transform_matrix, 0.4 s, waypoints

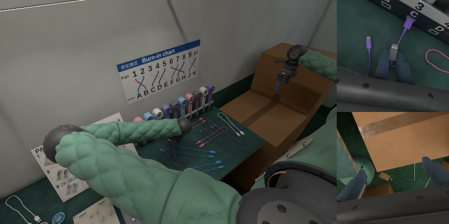R 462 -700 245, 0 0 -100, 0 -100 0, 110. L 660 36 60, 45 12 -88, 24 -97 0, 15. Base. Camera 122 372 842, 64 -40 -66, -57 -82 -5
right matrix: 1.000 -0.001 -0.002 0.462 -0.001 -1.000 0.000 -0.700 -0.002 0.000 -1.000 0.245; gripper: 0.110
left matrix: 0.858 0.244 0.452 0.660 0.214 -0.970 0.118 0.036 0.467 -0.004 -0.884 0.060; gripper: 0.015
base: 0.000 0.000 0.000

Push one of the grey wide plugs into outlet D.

right matrix: 1.000 -0.001 -0.003 0.462 -0.001 -1.000 0.002 -0.701 -0.003 -0.002 -1.000 0.244
left matrix: 0.882 -0.006 0.471 0.703 -0.004 -1.000 -0.005 -0.028 0.472 0.002 -0.882 0.046; gripper: 0.000
base: 0.000 0.000 -0.001
